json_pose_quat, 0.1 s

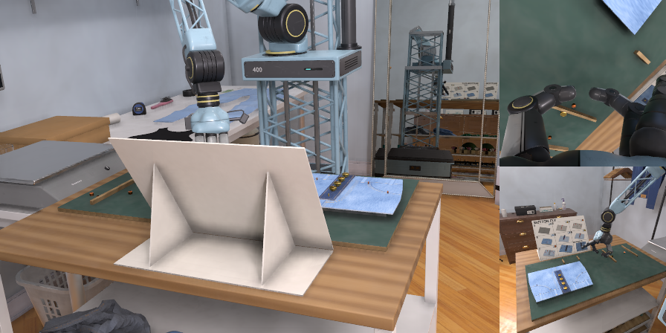R 732 61 81, 13 7 -99, 85 51 14, 21, tips 0 -23 158, 30 125 157, 0 21 160, -30 125 157. Base. Camera 1952 777 520, -86 -43 -29, -43 90 -7
{"arm": {"position": [0.732, 0.061, 0.081], "rotation": [0.037, 0.491, 0.868, 0.062], "gripper": 0.021, "thumb": [0.000, -0.023, 0.158], "index": [0.030, 0.125, 0.157], "middle": [0.000, 0.021, 0.160], "ring": [-0.030, 0.125, 0.157]}, "base": [0.000, 0.000, 0.000]}

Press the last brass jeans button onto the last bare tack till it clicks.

{"arm": {"position": [0.745, -0.006, 0.076], "rotation": [0.043, 0.579, 0.812, 0.058], "index": [0.030, 0.124, 0.157]}}
